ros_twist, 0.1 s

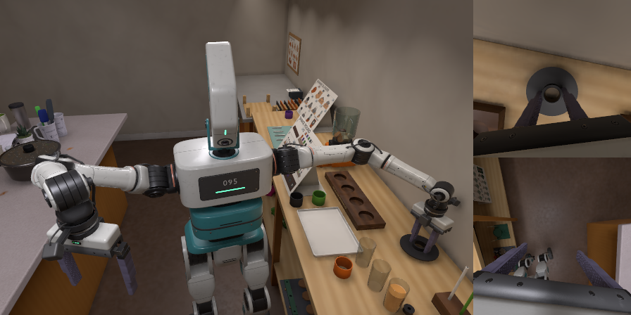R 430 -359 361, 0 0 -100, -42 -91 0, 128. L 303 721 29, 0 0 -100, 99 16 0, 51. Base. Camera 914 -166 932, -83 21 -51, 25 97 -2

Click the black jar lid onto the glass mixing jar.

right_twist: {linear: {x: 0.000, y: 0.000, z: 0.000}, angular: {x: 0.00, y: 0.00, z: 0.00}}
right_gripper: {position: 0.128}
left_twist: {linear: {x: 0.009, y: -0.008, z: 0.118}, angular: {x: 0.00, y: 0.00, z: 0.00}}
left_gripper: {position: 0.041}
cmd_vel: {linear: {x: 0.000, y: 0.000}, angular: {z: 0.00}}
